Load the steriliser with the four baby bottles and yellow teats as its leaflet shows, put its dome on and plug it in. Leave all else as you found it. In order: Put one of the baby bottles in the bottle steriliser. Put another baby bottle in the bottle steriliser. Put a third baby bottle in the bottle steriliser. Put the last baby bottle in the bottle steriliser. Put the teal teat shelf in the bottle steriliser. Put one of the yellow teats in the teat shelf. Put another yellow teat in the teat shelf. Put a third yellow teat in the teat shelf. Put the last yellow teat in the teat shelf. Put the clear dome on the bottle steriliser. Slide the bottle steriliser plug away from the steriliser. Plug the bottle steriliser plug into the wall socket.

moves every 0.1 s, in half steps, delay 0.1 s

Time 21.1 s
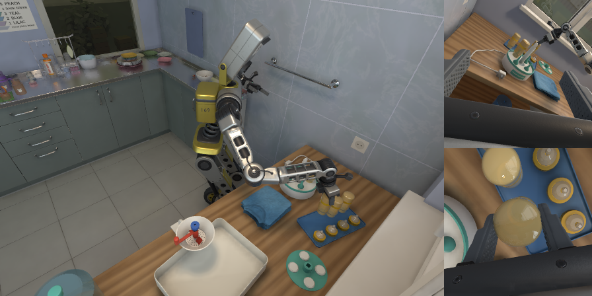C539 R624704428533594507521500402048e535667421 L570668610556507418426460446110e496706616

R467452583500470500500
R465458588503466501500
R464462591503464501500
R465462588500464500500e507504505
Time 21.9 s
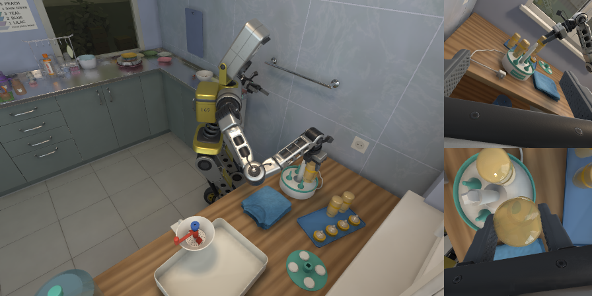C539 R611688461527594520561500421048e537666422 L570668610556507418426460446110e496706615

R494494516
R498498505
hold
hold
R498522501
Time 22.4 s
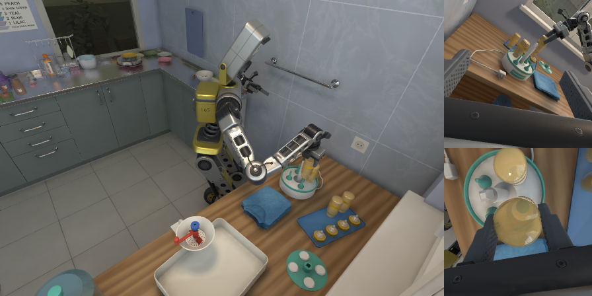C539 R610687463526594522563501422048e538666422 L570668610556507418426460446110e496706615

R495546503499500498500
R496566502
R498570501
R500562500
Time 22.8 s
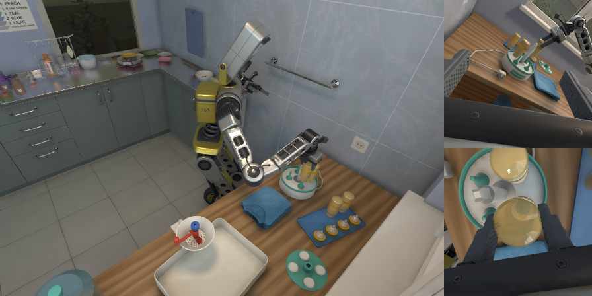C539 R609697464526594521563500422048e533670422 L570668610556507418426460446110e496706615

R500546500
R500532500
R500520500500500500519
R500510500
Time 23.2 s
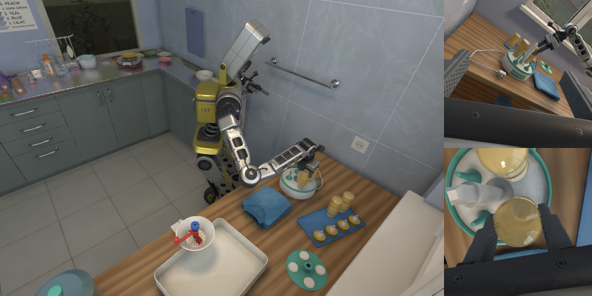C539 R609707464527594521563500422050e531672422 L570668610556507418426460446110e496706615

hold
hold
hold
hold
R500478500
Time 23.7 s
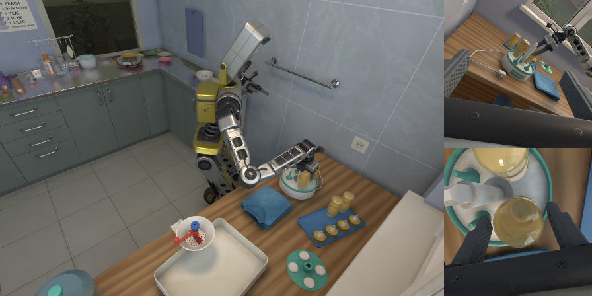C539 R609707464526594521563500422067e531672422 L570668610556507418426460446110e496706615

R500452500
R500424500
R505412496500502500500
R521434479500514500500
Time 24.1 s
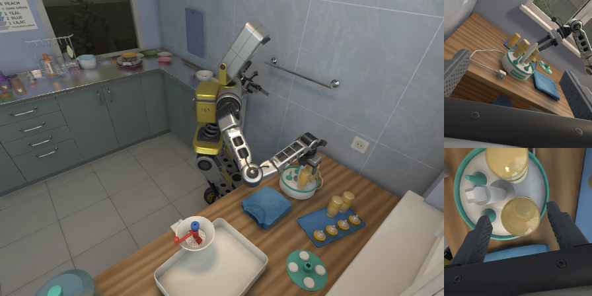C539 R610695464527594521563500422067e533669422 L570668610556507418426460446110e496706615

R539470461500530500500
R550504451500536500500
R551520450500538500500
R551528450500538500500
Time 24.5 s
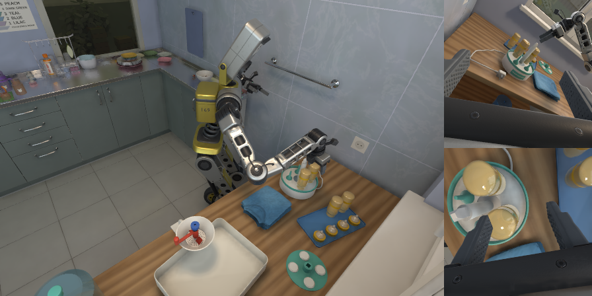C539 R618691455530594516546500411067e538666422 L570668610556507418426460446110e496706615

R550528451500538500500
R549530450500538500500
R551528449499538498500
R550528447499540498500e529510524
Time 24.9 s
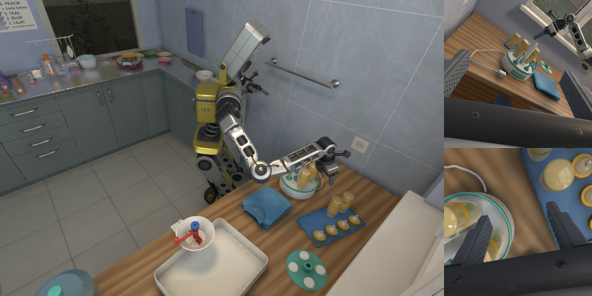C539 R630697443533594506515501401067e544668426 L570668610556507418426460446110e496706615

R549528450499538498500
R546526453500536500500
R542524457500532500500
R530516470499524498500
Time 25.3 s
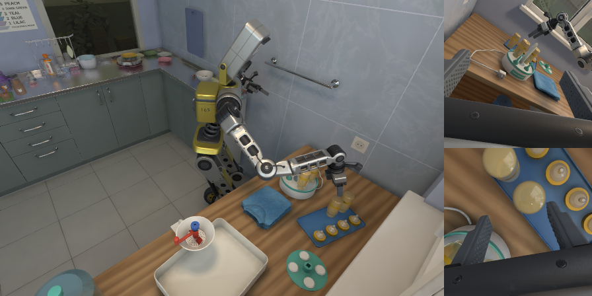C539 R640703433533594497489501401067e551669432 L570668610556507418426460446110e496706615

R517510480497514499500
R509504491497506499500
R503502496
hold
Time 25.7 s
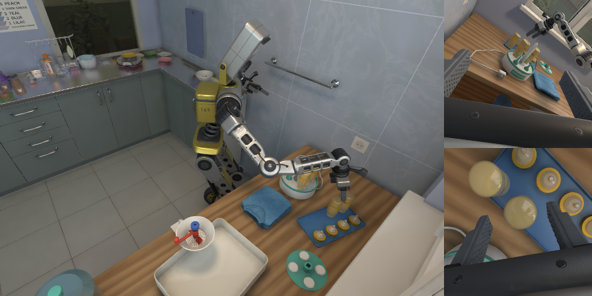C539 R642704431534594494482500402067e553668433 L570668610556507418426460446110e496706615

hold
hold
R501516502
R501534502500502500500
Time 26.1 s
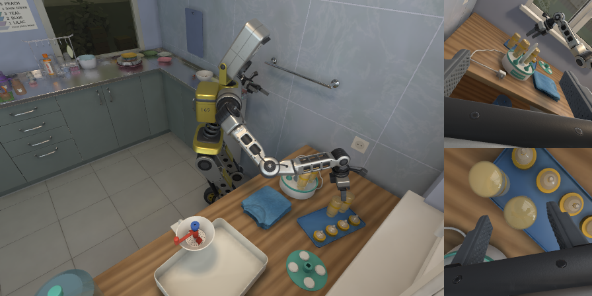C539 R642704430534594494482500402067e553668433 L570668610556507418426460446110e496706615

R501552502
R500558500
R500552500
R500542500
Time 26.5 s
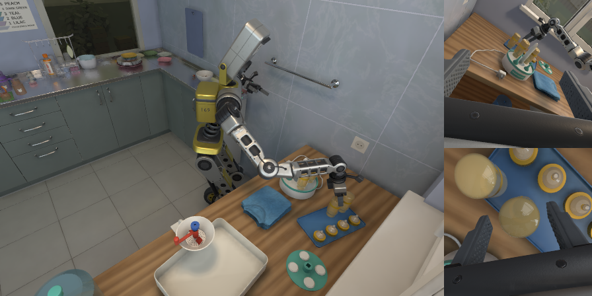C539 R642717431534594494481500402067e552672435 L570668610556507418426460446110e496706615

R500528500
R500516500
R500506500
hold
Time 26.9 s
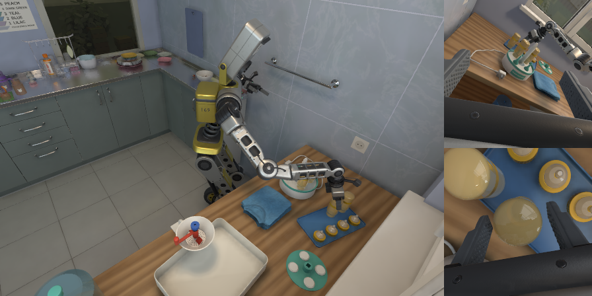C539 R642721431534594494481500402067e552673435 L570668610556507418426460446110e496706615

hold
R500500500500500500460
R500500500500500500460
R500500500500500500460
R500500500500500500490
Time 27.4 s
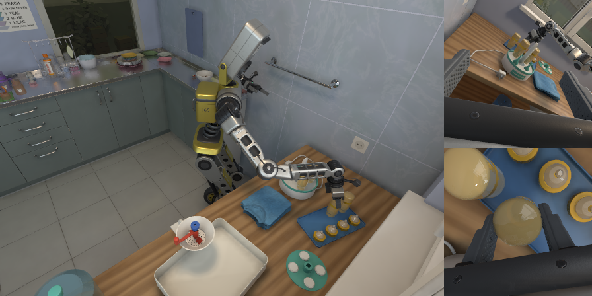C539 R642721431534594493481500402049e552673435 L570668610556507418426460446110e496706615

R500500500500500500490
R500500500500500500490
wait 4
R500480500
R500456500
R500426500
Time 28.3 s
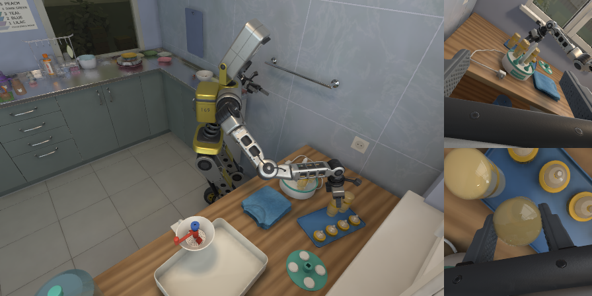C539 R642716431534594493481500402049e552672435 L570668610556507418426460446110e496706615

R499408503
R499396512500494500500
R498400523501486502500e517470498
R496422542501476502500
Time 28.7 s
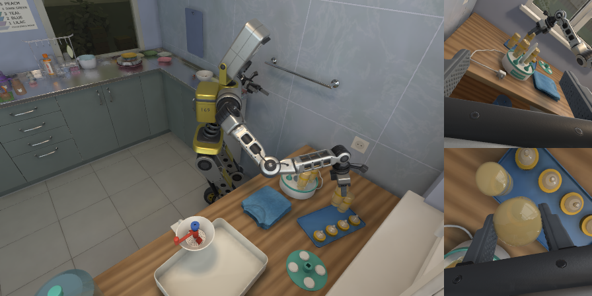C539 R642696433534594495486500401049e554665432 L570668610556507418426460446110e496706615

R496444560500468500500
R493456568500464500500
R491458569500462500500
R486460571500462500500
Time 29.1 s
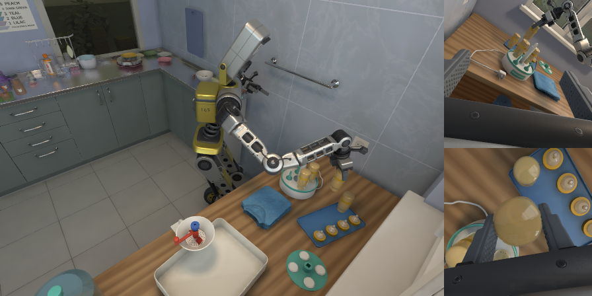C539 R640685447534594504511500401049e557663433 L570668610556507418426460446110e496706615

R480460572500462500500
R472460574503462501500
R463458574503462501500
R454458576500462500500e498474487
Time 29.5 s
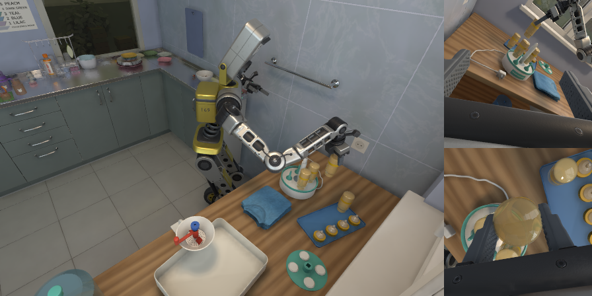C539 R634676463532594514539500408049e558661434 L570668610556507418426460446110e496706615

R446460577500464500500e492458475
R437460577501464502500e494458478
R433462577501462502500e497462484
R431466578501462502500e504468494
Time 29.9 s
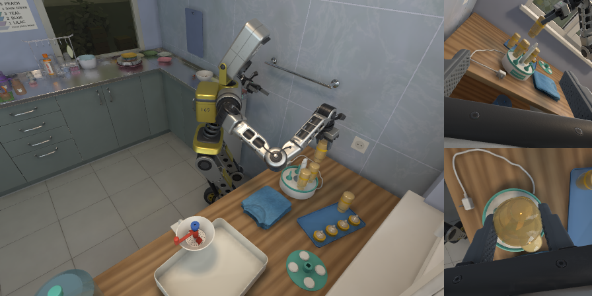C539 R624669477528594520560499420049e558655431 L570667610556507418426460446110e496706615

R434480574501466502500e502474495
R457528552503476501500e492498493
R479576526
R495596507501498502500
